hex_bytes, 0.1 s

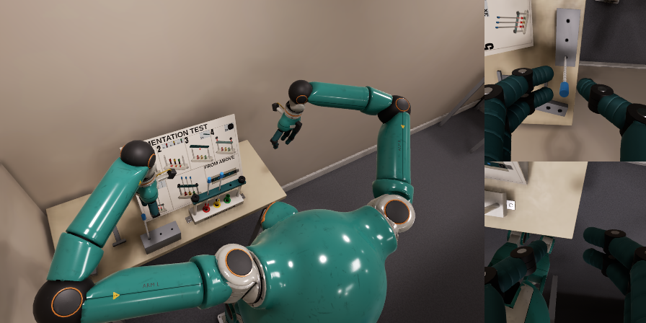R 256 788 704, 0 100 0, 75 0 67, 34, tips 0 -26 145, 12 25 147, -12 25 146. L -151 776 404, 1 100 1, 50 0 -86, 22, tips 0 20 146, 12 -19 147, -12 -19 146. Base. Camera 1888, 11 79 60, 99 -14 0

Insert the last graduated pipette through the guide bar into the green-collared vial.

800800800800800800BA18008008008008008008008008007AF809803800800800D35800800800800800800800800800800800800
